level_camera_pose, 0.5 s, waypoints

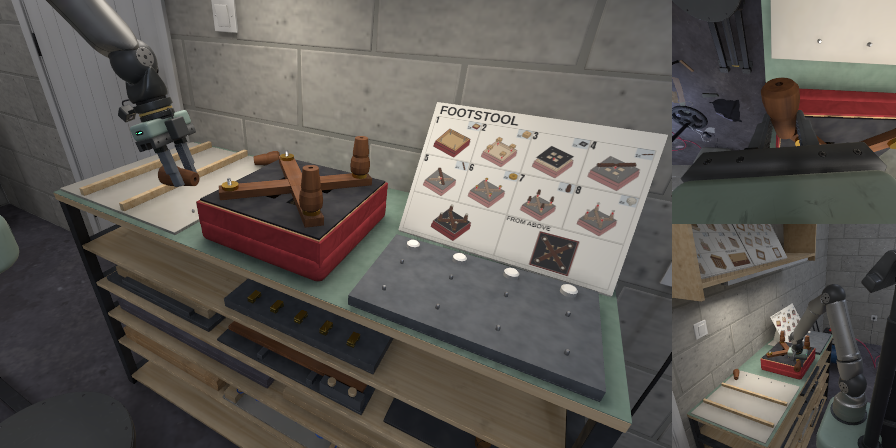R -302 315 718, 27 96 -11, 36 0 93, 32. Base. Camera 457, 1 51 86, 100 -2 0
R424579430527596489536500593032 B500500500

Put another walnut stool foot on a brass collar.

R434569429573563475532501595000
